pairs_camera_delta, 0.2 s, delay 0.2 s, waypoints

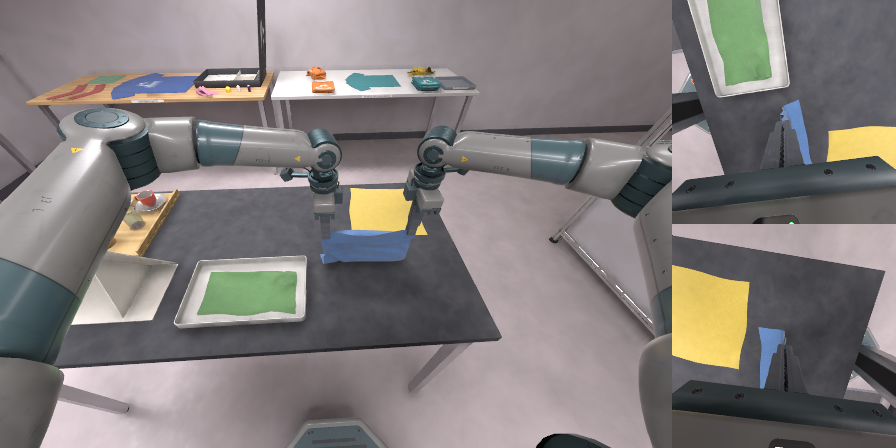R 216 16 711, 0 70 72, 6 72 -70, 2. L -29 27 701, 0 70 72, -6 -72 69, 3. Base. Camera 684, 0 -70 -72

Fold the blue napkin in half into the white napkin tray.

R: position x=-2 y=+36 z=+2 rotation rx=+0.1 ry=-0.1 rz=+0.0 grip=+1 | L: position x=-1 y=+36 z=+2 rotation rx=-0.3 ry=+0.0 rz=-0.3 grip=+1 | base forward=+1 left=+0 turn_left=+0.0
